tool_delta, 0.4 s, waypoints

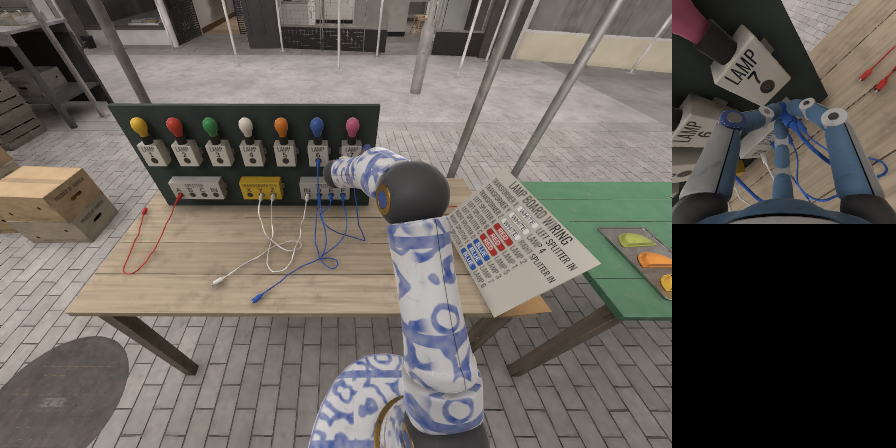R 52 508 757, 19 51 84, 28 79 -55, 11, tips 0 -11 146, 14 4 146, -13 4 146. Base. Head 0 46. Camera 774, 0 72 70, 100 0 0

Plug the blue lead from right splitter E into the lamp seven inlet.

R497511506499490513489t500501499i493498497m507497496
